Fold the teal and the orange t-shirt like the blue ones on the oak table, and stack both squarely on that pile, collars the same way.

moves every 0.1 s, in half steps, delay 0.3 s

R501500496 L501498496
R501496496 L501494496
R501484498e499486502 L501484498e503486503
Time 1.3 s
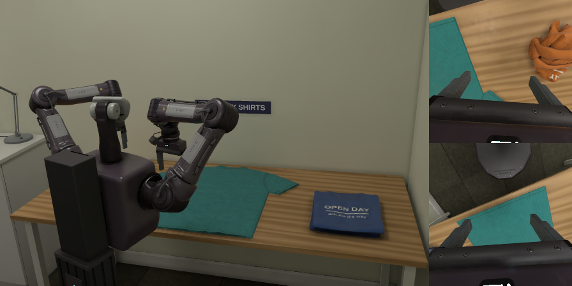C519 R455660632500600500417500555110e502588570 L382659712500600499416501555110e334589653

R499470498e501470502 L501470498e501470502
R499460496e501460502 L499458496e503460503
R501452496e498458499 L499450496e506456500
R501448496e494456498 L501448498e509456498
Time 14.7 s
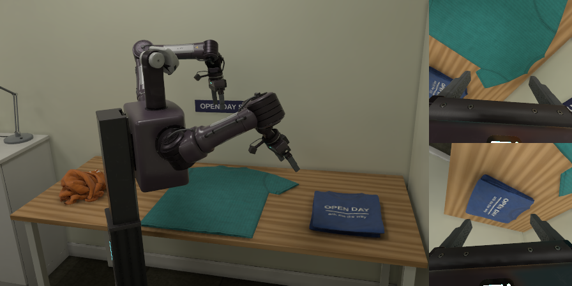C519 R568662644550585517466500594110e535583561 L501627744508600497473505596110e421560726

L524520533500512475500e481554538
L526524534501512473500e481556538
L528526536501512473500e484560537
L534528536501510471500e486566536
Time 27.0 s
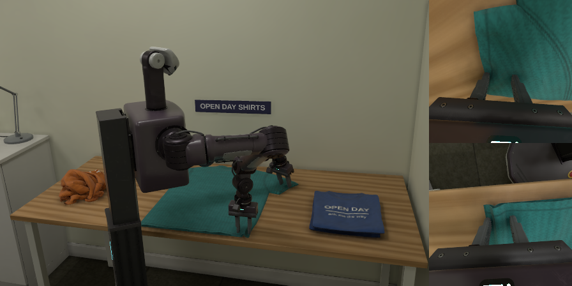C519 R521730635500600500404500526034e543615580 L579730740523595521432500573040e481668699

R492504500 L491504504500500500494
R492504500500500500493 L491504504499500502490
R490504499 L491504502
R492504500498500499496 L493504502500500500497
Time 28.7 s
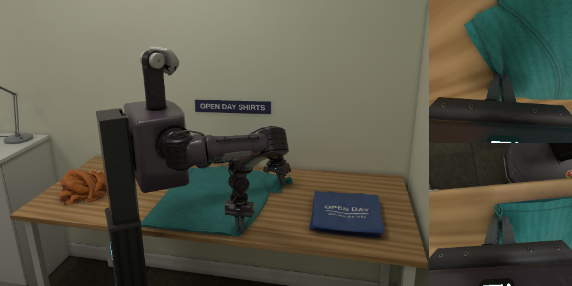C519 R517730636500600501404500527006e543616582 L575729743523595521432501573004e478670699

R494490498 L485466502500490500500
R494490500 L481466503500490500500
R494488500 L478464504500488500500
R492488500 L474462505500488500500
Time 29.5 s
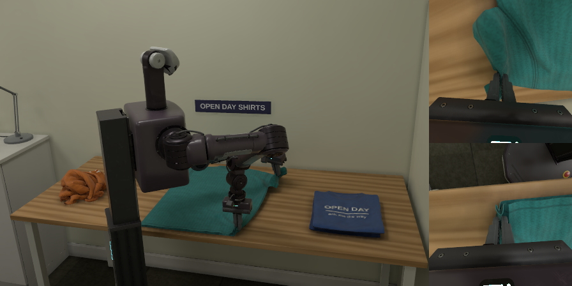C519 R515727636500600500404500527004e543614582 L569716745520595523422501563004e473674701

R485488502 L453464512500486500500
R485490502 L449468513500484500500
R483490502 L447472513500484500500
R482490504 L445476512499484502500
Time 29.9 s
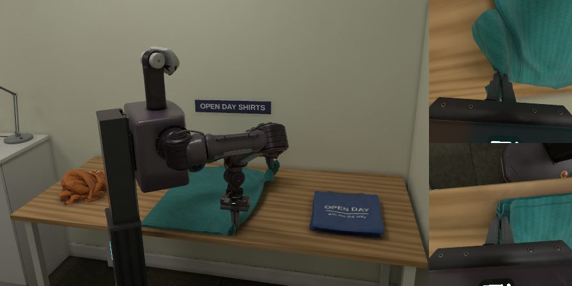C519 R512724637500600500404500527004e542613584 L559707748517595526415501553004e467676704

R482492504 L443478514499484502500
R483494502 L440484517500484500500
R481494503 L438490516500484500500
R481496503 L438494514500484500500
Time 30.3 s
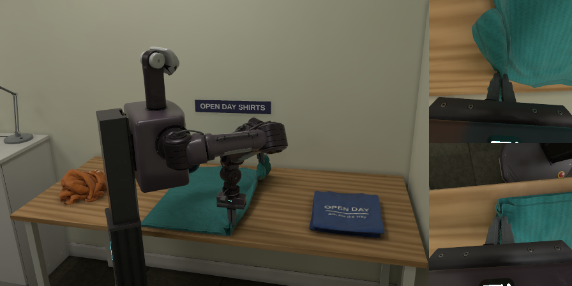C519 R509722638500600500404500527004e542613585 L549702751514595527410501544004e461678706

R481498503 L439500513500484500500
R481498503 L438506514499484502500
R481500501 L441510513499484502500
R483502502 L443514514500484500500
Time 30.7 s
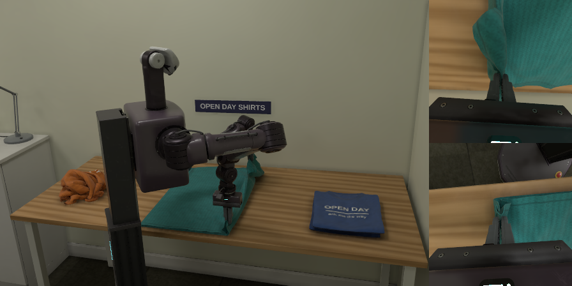C519 R505721639500600500404500527004e542613587 L536700755511595529406501533004e452681709

R483502502 L447518513502484501500
R485504502 L449522511502484501500
R487506503 L452524510500484500500
R487506501 L456528509500486500500
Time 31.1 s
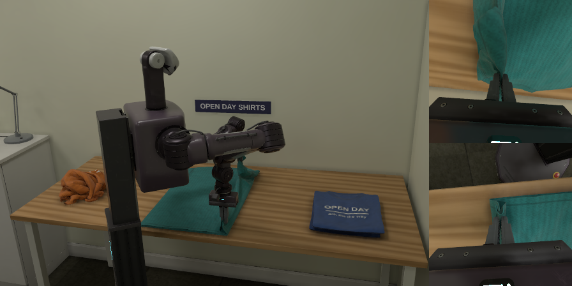C519 R501721640500600500404500527004e541614590 L523702758507595529402501521004e442683709

R487506501 L463530507500486500500
R487506501e498500514 L465532505500486500500
R490508499 L469532506499488502500
R492508500 L474532505500488500500
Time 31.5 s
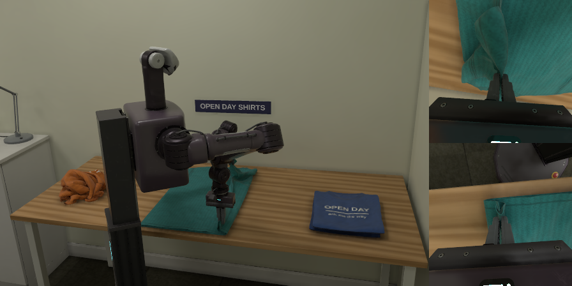C519 R498722641500600500404500527004e540616593 L512708761504595530401501510004e434685708

R494508500 L477532502502488501500
R496506499 L481530501502488501500
R494506498 L483528502500490500500
R494506498 L487524501500490500500
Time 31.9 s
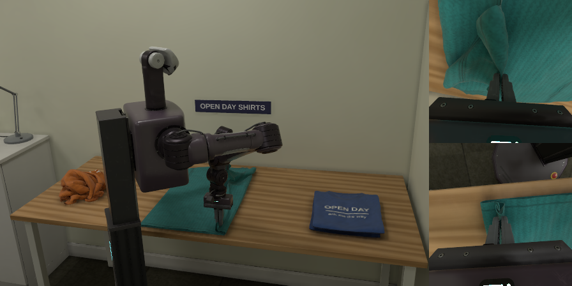C519 R496724641500600500404500527004e540617595 L506715763501595530400500500004e430686705

R496506499 L490524499500492500500
R496506499 L492522500500494500500
R497504497 L494516498500494500500
R499502498 L496508499
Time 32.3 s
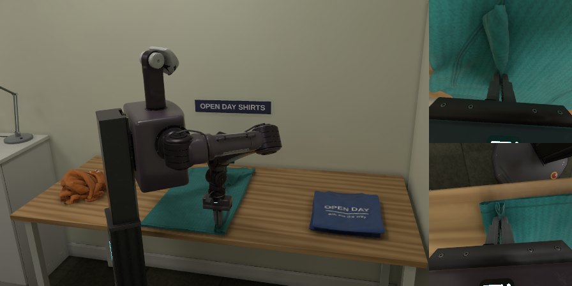C519 R495726642500600500404500527004e539618596 L502722764498595530400500492004e427686704

hold
hold
hold
L499498498
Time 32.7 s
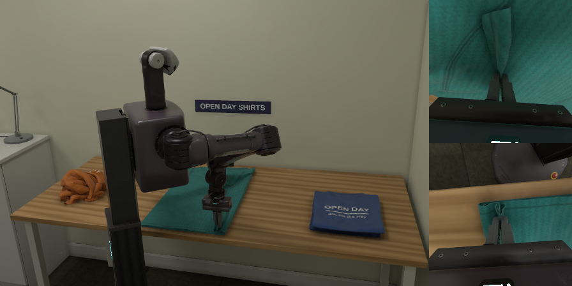C519 R495727642500600500404500527004e539619596 L501726764497595530401500488004e427687703

hold
R499500496 L499498496
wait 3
R496498499500500500511 L496498499500498500511
R492498500500500500531 L492498498500498500531
R485500500 L486498496502500499500
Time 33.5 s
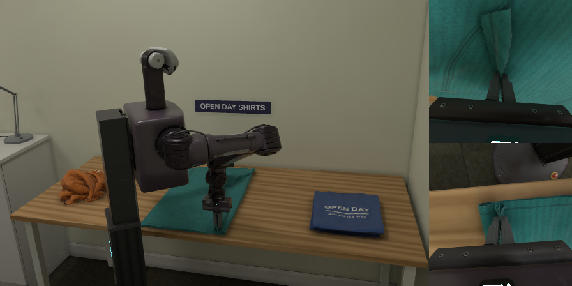C519 R495727642500600500404500527004e539619596 L501726764497595530401500489004e427687702

R483500502 L482498497506500500500
R485498502 L484498498506500502500
R487498503 L488496499506500502500
R485496502 L482494497506500500500
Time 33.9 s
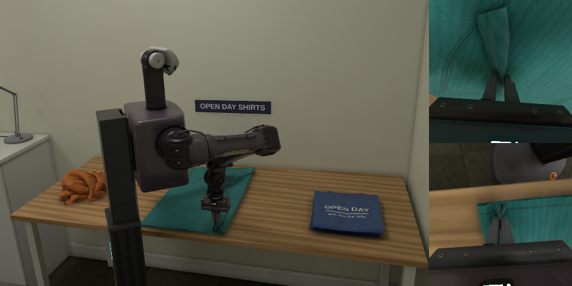C519 R493727642500600500404500527010e539620597 L499726763497595531401501488020e426687702

R481494503 L474492497506500500500
R476492504 L472490497506500502500
R474492505 L472490497504500501500
R476490504 L472488497504500501500
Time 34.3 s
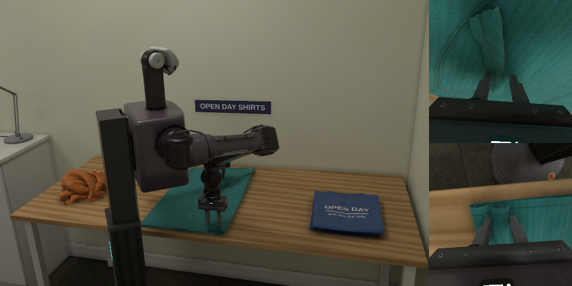C519 R490726643500600500404500527035e538621600 L495726763496593536401501488035e421686703

R476486504 L474484497506500500500
R478478504 L476476496506500500500
R482470504 L476468496506500502500
R485458502 L480458497506500502500
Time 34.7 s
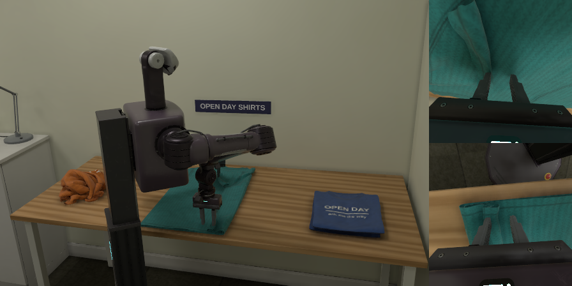C519 R485724644500600500404500527035e536621603 L489723763496592539401500488035e414685703

R490452499e499468504 L486450496506500502500
R494460498 L492444500506500502500
R494472498 L494442500506500502500
R496476499 L496442499504500501500
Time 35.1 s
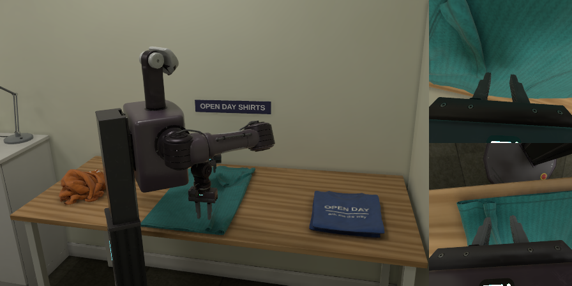C519 R481717646500600500404500527035e535619606 L485716763495590543401500488035e408681706

R498478499 L498444499504500501500
R501488498 L499464498
L499488498
R499498498
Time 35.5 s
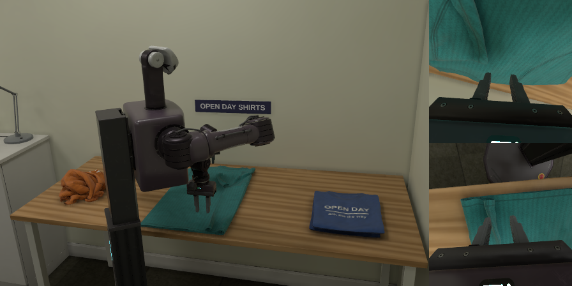C519 R480710646500600500404500527035e535614606 L484703763495588546401500489035e405677712

hold
B499500500
B495504500
B486510500
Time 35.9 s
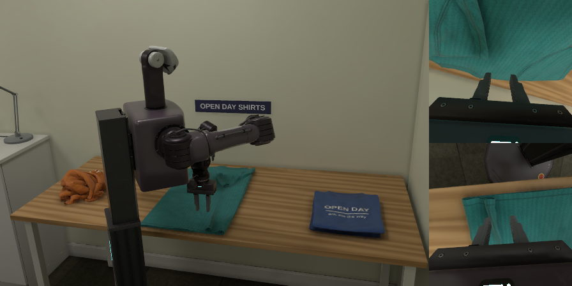C519 R480709646500600500404500527035e535613606 L484701763494588547401500489035e405675715

B475518500
R492498500501500498500 L492498500501500498500 B466524500
B459530500
B454534500
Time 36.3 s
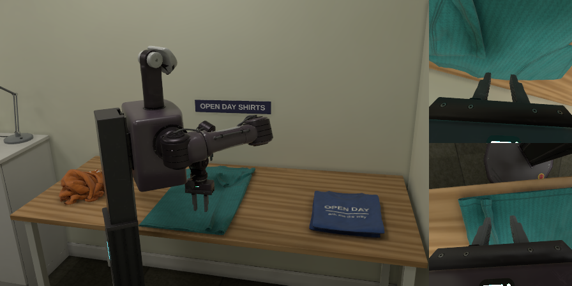C519 R476710647499600500404499527035e532613607 L480701764494588547401499489035e402675715

L500500500 B451536500
B450536500
B451535500
B454533500
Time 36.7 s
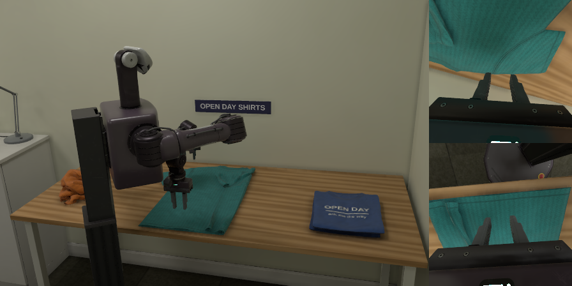C519 R453709654500600500404500527035e511613613 L457701771495588547401500489035e381675721

B458530500
B465525500
B474519500
B483512501
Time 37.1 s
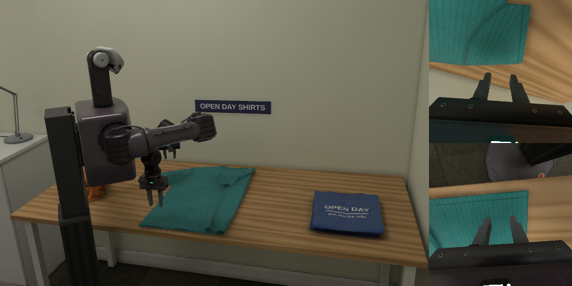C519 R428709661500600500404500527035e486613620 L431701778495588547401500489035e355675729

R503500497 B493505500
hold
hold
hold
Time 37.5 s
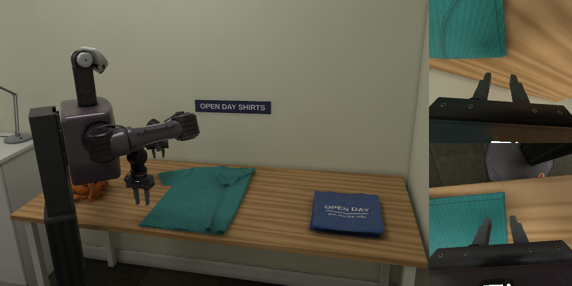C519 R415709665500600500404500527035e470613624 L418701782495588547401500489035e340675734

hold
hold
hold
hold
